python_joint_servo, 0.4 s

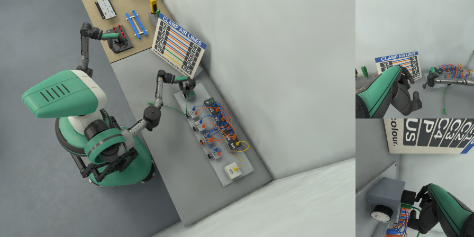R joints 81 -5 -95 46 3 -98 40, 660 -106 104, 8 -92 -39, 98 0 20, 13, tips 17 27 106, 17 66 108, 7 43 74, -10 41 64, -22 40 58. L joints 27 34 31 129 83 -99 34, 411 257 323, 8 -70 -71, -98 9 -20, 12, tips 17 -28 106, 17 -67 108, 7 -44 74, -10 -40 66, -21 -39 59. Torso joints 230. Base. Camera 162 -627 1425, 22 29 -93, 81 -59 0
right.servo_j([1.406, -0.084, -1.650, 0.799, 0.048, -1.709, 0.691])
right.gripper.move(0.013)
right.move_thumb(0.017, 0.027, 0.106)
right.move_index(0.017, 0.066, 0.108)
right.move_middle(0.007, 0.043, 0.074)
right.move_ring(-0.010, 0.041, 0.064)
right.move_little(-0.022, 0.040, 0.058)
left.servo_j([0.474, 0.591, 0.550, 2.251, 1.456, -1.721, 0.602])
left.gripper.move(0.012)
left.move_thumb(0.017, -0.028, 0.106)
left.move_index(0.017, -0.067, 0.108)
left.move_middle(0.007, -0.044, 0.074)
left.move_ring(-0.010, -0.040, 0.066)
left.move_little(-0.021, -0.039, 0.059)
torso.move(0.230)
base.move(0.000, 0.000, 0.000)

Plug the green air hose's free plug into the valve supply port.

right.servo_j([1.474, -0.009, -1.536, 1.082, 0.102, -1.813, 0.650])
right.move_thumb(0.016, 0.027, 0.106)
right.move_index(0.017, 0.067, 0.108)
right.move_ring(-0.010, 0.040, 0.066)
right.move_little(-0.021, 0.039, 0.059)
left.servo_j([0.474, 0.591, 0.548, 2.252, 1.456, -1.721, 0.603])
left.move_index(0.017, -0.066, 0.108)
left.move_ring(-0.010, -0.040, 0.065)
left.move_little(-0.021, -0.040, 0.060)
